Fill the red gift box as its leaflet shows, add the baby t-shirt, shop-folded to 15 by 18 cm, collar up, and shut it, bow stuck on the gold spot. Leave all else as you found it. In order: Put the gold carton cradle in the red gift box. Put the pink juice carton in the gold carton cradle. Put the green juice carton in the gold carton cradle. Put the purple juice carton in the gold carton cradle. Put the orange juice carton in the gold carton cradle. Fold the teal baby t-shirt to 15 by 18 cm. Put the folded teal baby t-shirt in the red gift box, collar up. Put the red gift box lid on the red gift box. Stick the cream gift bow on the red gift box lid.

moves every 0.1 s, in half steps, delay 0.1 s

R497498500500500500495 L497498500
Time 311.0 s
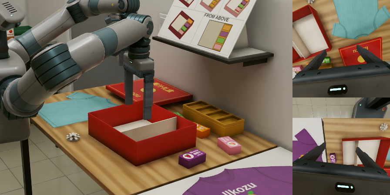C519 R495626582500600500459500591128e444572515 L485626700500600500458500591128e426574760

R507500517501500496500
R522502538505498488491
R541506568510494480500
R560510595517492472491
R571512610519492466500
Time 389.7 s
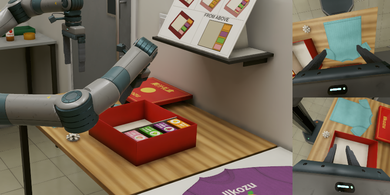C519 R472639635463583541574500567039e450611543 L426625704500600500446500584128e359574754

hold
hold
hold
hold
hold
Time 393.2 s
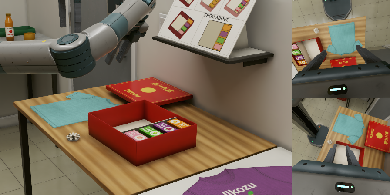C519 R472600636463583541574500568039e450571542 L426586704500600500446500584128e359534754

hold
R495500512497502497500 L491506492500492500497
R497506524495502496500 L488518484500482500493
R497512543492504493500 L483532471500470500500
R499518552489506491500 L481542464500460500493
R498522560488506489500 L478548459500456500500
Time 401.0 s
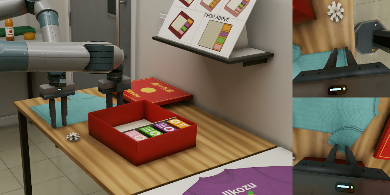C519 R472675683500600500584500554033e461587601 L417675665500600500416500446032e387559727

R497502500498500499494 L499502502498500499495
L502502504
R497502500500500500493 L502502504500500500496
R497502500500500500493 L503502505501500498493
hold
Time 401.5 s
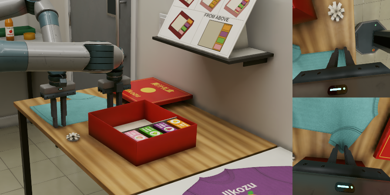C519 R471675683500600500584500554020e461587601 L418675665500600500416500446020e387560728

R497502500500500500495 L502502504501500498495
L502502504
R497502500500500500496 L502502504500500500496
L502502504
R497502500500500500497 L503502503498500499497
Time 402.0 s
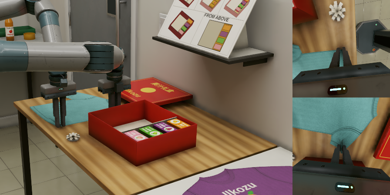C519 R471675683500600500584500554012e461587601 L418675666500600500416500446012e387560728

L505502504
R497502500500500500497 L505502504498500499497
hold
R497502500500500500503 L502502504500500500503
hold
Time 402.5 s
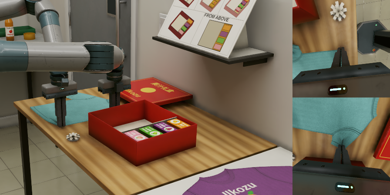C519 R471675683500600500584500554004e461587601 L419675666500600500416500446004e387560729

R497502500500500500497 L500502503501500498497
hold
hold
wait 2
R498502499500500500504 L499502502500500500504
hold
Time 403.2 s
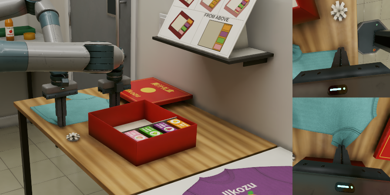C519 R471675683500600500584500554004e461587601 L419675666500600500416500446003e387560728

hold
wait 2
R497494500497500497500 L499496502497502497500
R497484503 L497492503495502496500
R495470506494500495500 L496486502491500495500
R492458509494500495500 L495480503490500494500
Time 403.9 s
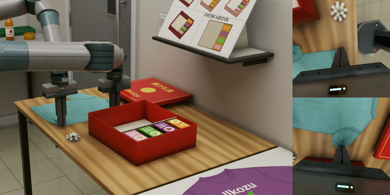C519 R471674684501600498584500554003e461586602 L420675666502600498416500446003e386559730

R488454511491500495500 L492476503490500494500
R488456514491500495500 L492478503490500494500
R487460515491500495500 L492480506490500494500
R487464518490500494500 L493482508490500494500
R485466524491500495500 L491482511488500492500
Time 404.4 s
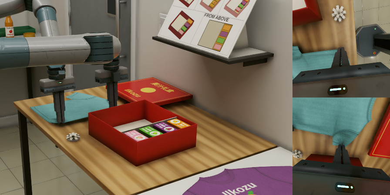C519 R469665686505600492584500554003e460580608 L419670667507599490416500446003e382557738

R479468527491500495500 L488484511488500492500
R476472530492500493500 L488486514488500492500
R477474533492500493500 L488488514490500494500
R477478533492500493500 L488488514490500494500
R477482533491500495500 L488490514490500494500e474500536
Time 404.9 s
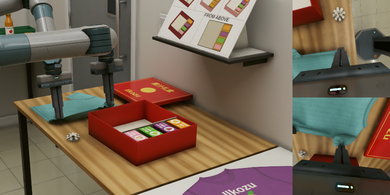C519 R465659693509599486584500554003e457576619 L417667670512598482416500446003e377556746

R475486534491500495500e478486558 L488492514490500494500
R475486534491500495500e477488560 L487492515491500495500
R475488537492500493500 L487492515491500495500
R474492536494500495500 L487494515490500494500
R474496536494500495500 L488498514490500494500
